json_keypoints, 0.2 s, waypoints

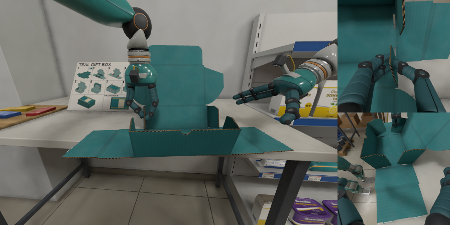R 546 -187 93, -3 79 -61, 100 3 0, 126, tips 0 -101 126, 12 102 129, -12 102 129. L 555 120 68, 3 0 -100, -5 100 0, 0, tips 0 5 143, 12 -12 149, -12 -6 144. Base. Head 5 18. Camera 195 8 191, 95 9 -30, 9 -100 0
{"right": {"points": [549.0, -282.0, 166.4, 472.6, -189.2, 93.5, 618.7, -184.3, 93.3], "thumb": [0.0, -100.6, 126.2], "index": [11.5, 101.9, 128.9], "middle": [-11.5, 101.9, 128.8]}, "left": {"points": [551.1, 119.9, 188.4, 554.1, 130.0, 68.4, 555.2, 110.0, 68.4], "thumb": [0.0, 4.6, 142.8], "index": [11.5, -11.6, 148.5], "middle": [-11.5, -5.8, 144.1]}, "base": [0.0, 0.0, 0.000], "head": [0.091, 0.308]}

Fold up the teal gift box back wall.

{"right": {"points": [556.0, -266.2, 155.7, 475.0, -177.5, 82.8, 620.6, -165.1, 82.6], "thumb": [0.0, -101.3, 125.8], "index": [11.5, 102.2, 128.6], "middle": [-11.5, 102.4, 128.4]}, "left": {"points": [539.4, 119.3, 175.9, 547.9, 131.1, 56.3, 549.2, 111.1, 56.1], "thumb": [0.0, -22.9, 124.2], "index": [11.5, 19.1, 130.5], "middle": [-11.5, 16.4, 132.4]}, "base": [0.2, -0.1, 0.000]}
